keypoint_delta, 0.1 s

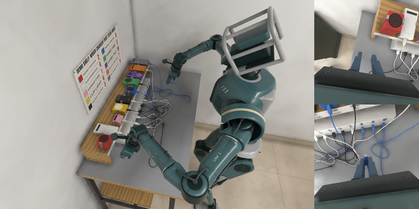R 66 886 1105, -36 93 7, 17 -1 99, 11. L -167 856 524, -42 90 10, 23 0 97, 28. Base. Camera 1060, -1 71 71, 100 1 0

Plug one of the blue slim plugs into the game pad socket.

R480507542484493521483493498 L500501500 B500500500
